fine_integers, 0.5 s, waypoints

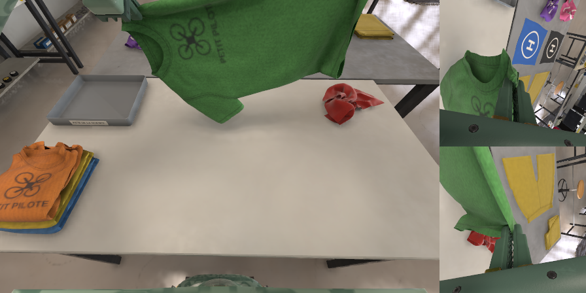R 581 -257 455, 70 1 -72, 72 0 70, 4. L 594 166 371, 70 0 -72, 72 1 70, 4. Base. Head 0 54. Camera 159 0 515, 59 0 -81, 0 -100 0
58106,-25747,45483,17716,17734,7233,393,59396,16589,37062,17641,17723,7137,418,0,0,0,-16,9415

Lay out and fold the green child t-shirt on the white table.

65130,-25754,47754,16889,16807,8201,591,65945,16646,38770,16777,16913,8081,181,11,18,-1,-16,9410
